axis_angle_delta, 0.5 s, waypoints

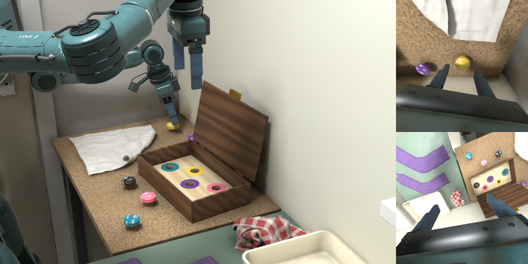R 464 -255 387, 0 0 -100, 0 100 0, 110. L 568 288 54, 25 -3 -97, 15 99 1, 58. Base. Camera 122 -1456 841, 26 87 -43, 95 -30 -3

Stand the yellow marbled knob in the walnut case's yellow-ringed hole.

left position: 0.0 -0.2 -3.0; rotation: -0.11 -0.99 -0.08 0.5
